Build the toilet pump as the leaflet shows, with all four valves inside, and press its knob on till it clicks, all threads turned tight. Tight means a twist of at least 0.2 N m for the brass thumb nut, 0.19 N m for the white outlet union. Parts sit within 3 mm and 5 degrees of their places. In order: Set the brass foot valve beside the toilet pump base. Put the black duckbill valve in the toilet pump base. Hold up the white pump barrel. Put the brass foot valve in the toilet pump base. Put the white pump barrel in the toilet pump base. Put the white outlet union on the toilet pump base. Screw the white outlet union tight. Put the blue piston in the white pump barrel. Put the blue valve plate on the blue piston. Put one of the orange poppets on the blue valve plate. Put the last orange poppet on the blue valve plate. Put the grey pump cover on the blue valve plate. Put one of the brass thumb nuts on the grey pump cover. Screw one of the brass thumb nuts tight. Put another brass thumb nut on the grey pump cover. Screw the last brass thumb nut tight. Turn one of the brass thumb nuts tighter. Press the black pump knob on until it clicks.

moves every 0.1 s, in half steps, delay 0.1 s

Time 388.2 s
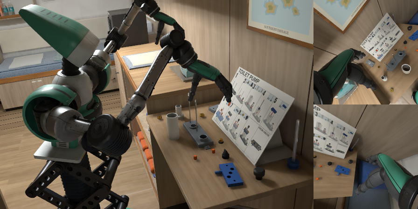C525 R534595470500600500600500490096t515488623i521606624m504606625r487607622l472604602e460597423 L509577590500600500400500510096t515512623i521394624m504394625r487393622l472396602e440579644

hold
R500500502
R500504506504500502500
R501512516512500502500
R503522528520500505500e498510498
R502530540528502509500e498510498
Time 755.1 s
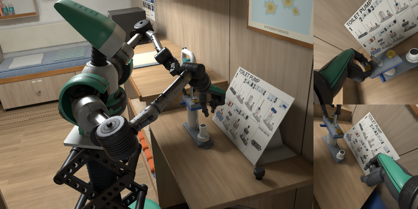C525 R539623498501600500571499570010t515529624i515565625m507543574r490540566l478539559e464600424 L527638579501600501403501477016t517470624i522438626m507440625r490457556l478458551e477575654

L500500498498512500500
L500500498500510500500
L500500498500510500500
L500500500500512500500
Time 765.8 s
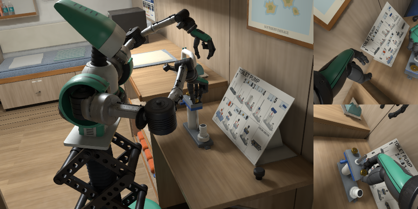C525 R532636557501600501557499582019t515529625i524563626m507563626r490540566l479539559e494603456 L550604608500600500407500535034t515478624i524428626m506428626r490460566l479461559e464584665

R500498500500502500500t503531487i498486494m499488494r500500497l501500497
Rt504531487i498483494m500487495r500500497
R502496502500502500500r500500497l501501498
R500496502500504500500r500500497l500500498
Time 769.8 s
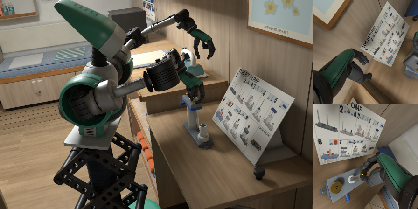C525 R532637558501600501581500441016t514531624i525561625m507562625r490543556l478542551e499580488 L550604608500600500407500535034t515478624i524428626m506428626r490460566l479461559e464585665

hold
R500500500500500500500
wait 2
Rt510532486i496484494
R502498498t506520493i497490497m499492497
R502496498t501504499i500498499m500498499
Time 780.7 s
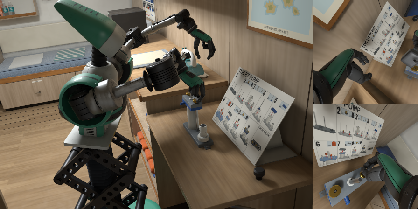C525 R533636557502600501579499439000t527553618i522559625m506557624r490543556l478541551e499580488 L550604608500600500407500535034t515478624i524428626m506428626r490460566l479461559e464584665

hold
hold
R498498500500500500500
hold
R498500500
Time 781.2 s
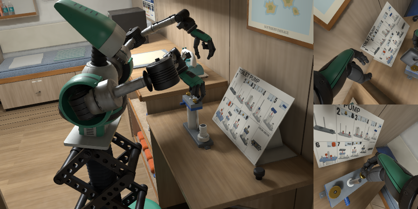C525 R533636557502600501579499439000t525552619i523559625m506555623r490543556l478541551e499580488 L550604608500600500406500535034t515478624i524428626m506428626r490460566l479461559e463584665

Rt492502498i499491497m500495498
Ri499492497
R498498500500500500500
Rt493502498
Rt494502498i499493498
R498500502t494501498i499494498
R496502504t494500499i500495498m500497498
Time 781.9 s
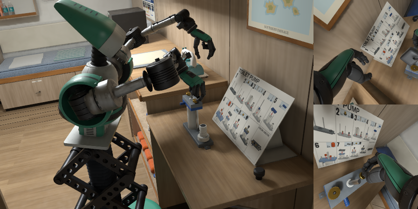C525 R534635556503600501579498439000t522550618i522558625m506554623r490543556l478541551e499579488 L550604608500600500407500535034t515478624i524428626m506428626r490460566l479461559e464584665

R490504506500498502500t495490502i501502500m500504500r500499502l500499501
R488506507500496504500t495477505i501512502m500513502r500498506l501498506
R488506505t495470506i501516502m500516502r500498509l501498508
R492508504498496502500t496470506i500512501m500513501r500498507
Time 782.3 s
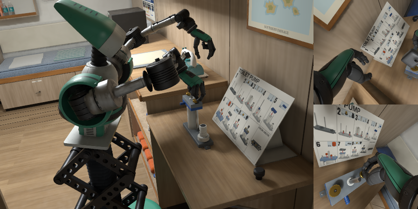C525 R533635557502600501580499440010t518542618i524568627m506565625r490541561l479539556e499579488 L550604608500600500407500535034t515478624i524428626m506428626r490460566l479461559e464584665

Rt496471506r500499505
R496512502t496472505m500502500r500500502
R496512502500498502500t496471506i500499500r500500501
R494514504500496502500t496473505i500499499
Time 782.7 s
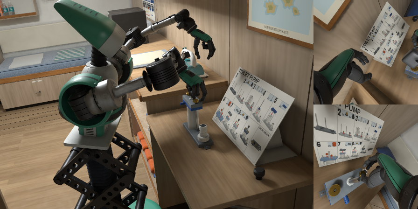C525 R533635557502600501580499440024t517533620i523573627m506571625r490540566l479539559e498579488 L550604608500600500407500536034t515478624i524428626m506428626r490460566l479461559e464584665

Rt497479504
R498500502498490500500t500506500
R500498498498470500500t501512499
R500498498500446500500t501512500i500499500
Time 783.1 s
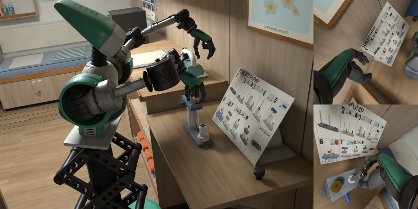C525 R532637558501600500584499445043t514513625i523572626m506571625r490540566l479539559e499580487 L550604609500600500406500535034t515478624i524428626m506428626r490460566l479461559e463584665

R500500498500418500500t501507500e492496422
R498500500500398502500
R498500500500388502500
R498500500500386502500e480524407
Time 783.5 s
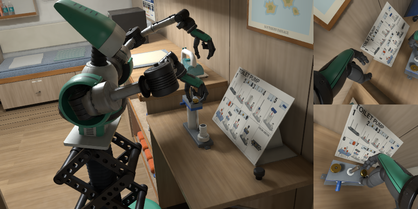C525 R532637558501600500599499511034t515523625i523571626m506571625r490540566l479539559e497581470 L550604608500600500407500535034t515478624i524428626m506428626r490460566l479461559e463584665

R500502500500386500500
R500500500502396500500
R500500500502416500500
R500498500502442500500
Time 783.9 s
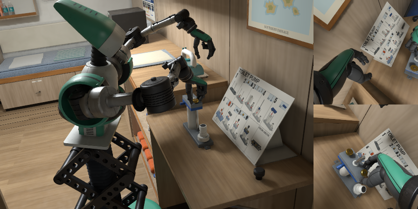C525 R532637558501600500573499568033t515523625i523571626m506571625r490540566l479539559e494586459 L550604608500600500407500535034t515478624i524428626m506428626r490460566l479461559e463584665

R500500500502468500500e496508490
hold
hold
hold
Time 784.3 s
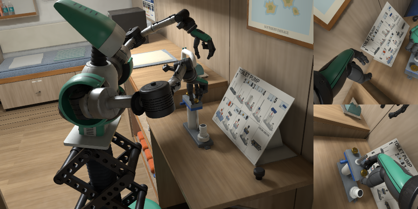C525 R532637558502600500558499581033t515523625i523571626m506571625r490540566l479539559e493588456 L550604608500600500407500535034t515478624i524428626m506428626r490460566l479461559e463584665

R500498500t500505500i500495500m500496501
Rt500511500i500489500m500490501
Rt500513500i500487500m500488500
R498498500500502500500t500503499i500498499m500498499
Rt501510496i499498498m500499497r500500499l500500499
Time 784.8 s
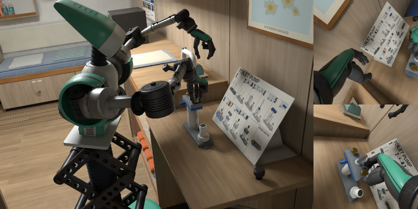C525 R532636558502600501558499581019t515529625i524562626m506563626r490540566l479539559e493588455 L550604608500600500407500535034t515478624i524428626m506428626r490460566l479461559e463584665

R500500500t502519492i498494496m499494495r500500497l500500497
R500498500500502500500t503525490i498490496m499490495
Rt503523492m499491497r500500497
R502496502500502500500t503523492i499489497m500491497r500500497l501501498
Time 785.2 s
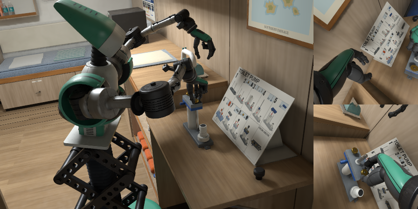C525 R532637557501600501559499580017t515531624i523563625m506563624r490540563l479539557e493588455 L550604608500600500407500535034t515478624i524428626m506428626r490460566l479461559e463584665

R502496502500502500500l501501498
R502496502500510500500r500500497l501501498
R502498500500518500500r500500497l500500498
R500498502500522500500
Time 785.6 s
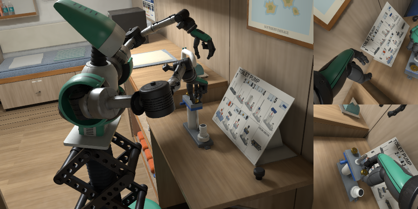C525 R532637558501600500563499578017t514531624i524562625m506563624r490540560l479540554e493587456 L550604608500600500407500535034t515478624i524428626m506428626r490460566l479461559e463584665

R500496502500522498500r500501497l500500498
R502496500500522498500
R502498500500522500500
R502498500500522500500t506524491r499501499l500501499
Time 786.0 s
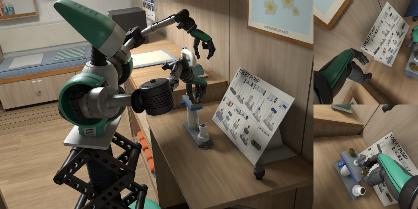C525 R532637558501600501574499568016t512531624i524561625m506563624r490541557l479540552e493586457 L550604608500600500407500535034t515478624i524428626m506428626r490460566l479461559e463584665

R502496500500522500500
R502496500500522500500
R502496500500524500500t509524491m499490496r500502499
R502496500500524500500
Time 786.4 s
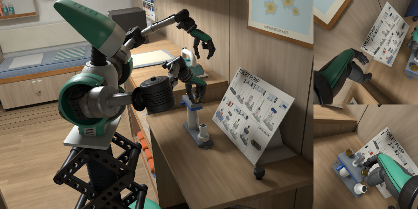C525 R531637558501600501582499557016t510531623i524561625m506564625r490542556l478541551e494585459 L550604608500600500406500535034t515478624i524428626m506428626r490460566l479461559e463584665

R502496500500522498500e501484512
R502496500500518498500t512524492
R502496500500512500500
R504496500500510500500
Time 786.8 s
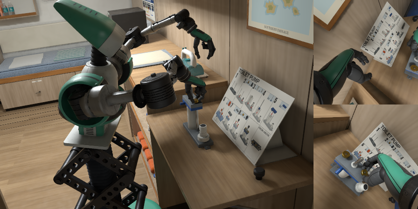C525 R531637558502600501589498546016t509531623i524561625m505564625r490543556l478541551e494583461 L550604608500600500407500535034t515478624i524428626m506428626r490460566l479461559e463584665

R504496498500508500500t513524491i497490496
R504498498498510500500
R504498498498510500500t505523491
R504498496500514500500
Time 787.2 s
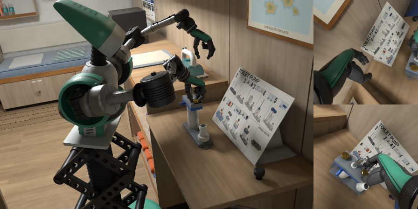C525 R531637558501600500591499541014t520533624i524560624m505564625r490543556l478541551e495582463 L550604608500600500406500535034t515478624i524428626m506428626r490460566l479461559e463584665

R504498494500520500500t497518493m501488495
R504496494500524498500
R504496494500524498500t496520493i498491497m500486495
R504498492500524500500
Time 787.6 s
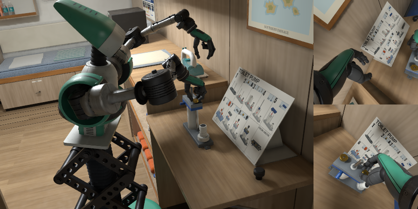C525 R531636559501600501596498529012t521534623i523559624m506564625r490543556l478541551e496582465 L550604609500600500406500535034t515478624i524428626m506428626r490460566l479461559e463584665

R504498492500524500500t496521492
R504498492498524500500
R504498490498522500500e501488514
R503498488498522500500t494518492m500485493
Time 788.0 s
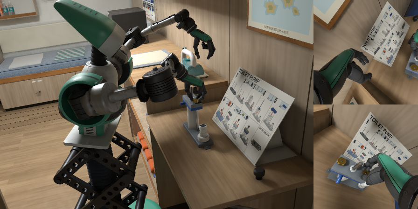C525 R531636559501600501599499515009t521536623i523557624m506564625r490543556l478541551e496581469 L550604609500600500406500535034t515478624i524428626m506428626r490460566l479461559e463584665

R503498488500524500500
R503498488500524500500t492518493i499494498
R503498486500524500500
R501498486498524500500
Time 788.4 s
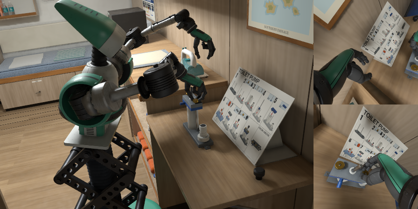C525 R532636559501600501600499501010t519535623i523556624m506564625r490543556l478541551e497580473 L550604609500600500406500535034t515478624i524428626m506428626r490460566l479461559e464584665

R501498486498524500500
R501498486498524500500
R501498486498524500500t494520492i500496498
R501498484498524500500
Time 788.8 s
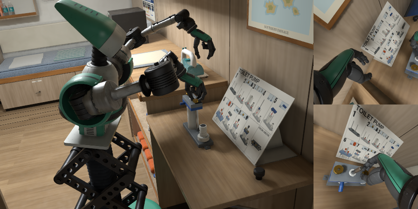C525 R532636559501600501599499487011t517535624i523556624m507565625r490543556l478541551e498580476 L550604609500600500406500535034t515478624i524428626m506428626r490460566l479461559e464584665

R501498484498524500500i500498499e499490514
R501498484498518500500
R501498484498514500500
R499500484498510500500
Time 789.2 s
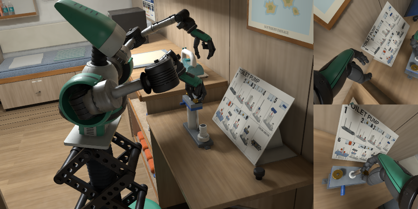C525 R532636559502600501597499474011t516534624i524555623m507565626r490543556l478541551e498578480 L550604609500600500406500535034t515478624i524428626m506428626r490460566l479461559e463584665

R499500484498510500500
R499498484498510502500
R499498484498510502500
R499500484498510500500
